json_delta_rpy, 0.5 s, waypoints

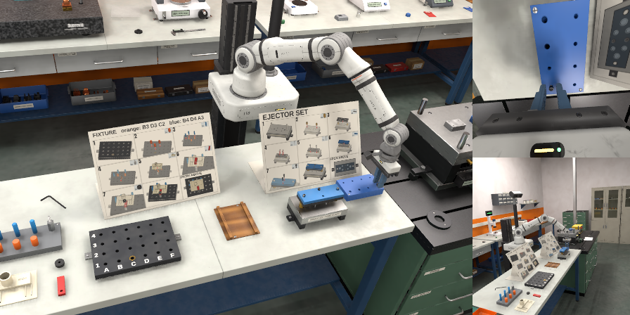R 642 332 49, 0 0 -100, -100 -2 0, 20. Base. Camera 1645 -670 1150, -72 29 -63, 32 95 8

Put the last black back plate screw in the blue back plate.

{"arm": {"position": {"x": 0.4, "y": 0.1, "z": 0.3}, "grip": 0.00}, "base": {"forward": 0.1, "left": 0.1, "turn_left": 0.0}}
